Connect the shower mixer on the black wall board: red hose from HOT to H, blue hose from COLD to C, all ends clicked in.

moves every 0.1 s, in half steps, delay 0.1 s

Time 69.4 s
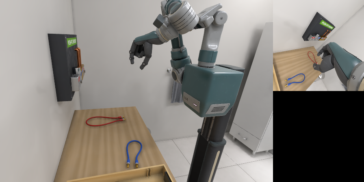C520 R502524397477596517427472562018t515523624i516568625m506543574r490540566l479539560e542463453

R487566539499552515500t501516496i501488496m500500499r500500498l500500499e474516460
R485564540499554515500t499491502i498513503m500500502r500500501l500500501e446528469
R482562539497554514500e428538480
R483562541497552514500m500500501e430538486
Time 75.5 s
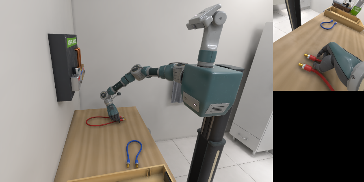C520 R474653502533594513536500407009t516529623i516562624m506544572r490540564l478539558e508558517

Rt506546470i509459470m500500497r500500497l501501497
Rt506546469i509460469m500500497r500500497
Ri509459469m500500497r500500497l500500498
Ri510457468m500500497r500500497l500500498
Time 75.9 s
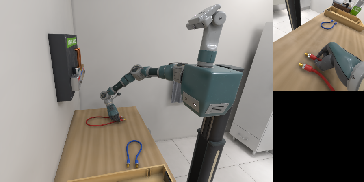C520 R474654502533594513536500407000t517538622i516558623m507544569r490540561l479540555e508558517

Rt507544468m500500497l500500498
Rt507544468i511454467m500500497r500501498l500501498
Rm500500497l500501498
R503496497500498500500i511453466m500501498r499501498
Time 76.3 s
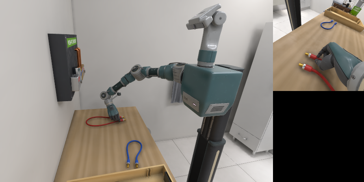C520 R474654502533594513536500407000t516540621i516560623m507544564r491541558l479541552e508558517

R503482497499490503500m500501498r499501499l500501499
R504464499498480505500t507542471i511454469l500501499
R504448499496470508500t505536477i509459475m500501498r500501498l500501499
R504440499495462508500t504531483i507464482m500501498l500501498
